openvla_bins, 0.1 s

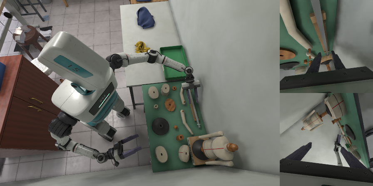R -12 323 936, 91 -41 2, -15 -26 95, 128. L 431 70 1134, 24 94 24, 96 -20 -18, 44. Base. Camera 1950, -2 -40 -92

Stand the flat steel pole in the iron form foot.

128 127 130 111 131 126 255 128 128 128 128 128 128 88 128 128 128
